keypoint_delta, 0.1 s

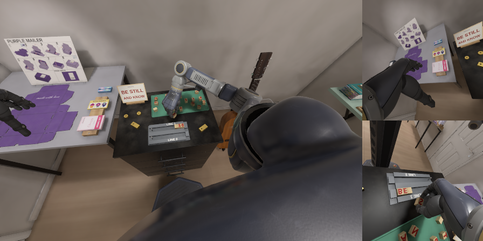R -40 546 396, -1 100 0, -55 0 -84, 10, tips 15 28 124, 16 63 125, 7 44 66, -10 42 59, -22 41 54. L -470 306 207, 0 100 0, 51 0 -86, 96, tips 15 12 123, 21 -106 124, 4 -106 125, -13 -107 122, -28 -104 102. Base. Head -31 57. Camera 1447, 0 84 54, 100 0 0

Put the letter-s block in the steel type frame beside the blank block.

R495502476491499494515499506t500506498i501494498m500500500r500500500l500500500 L500500500501500500501500500 B500500500
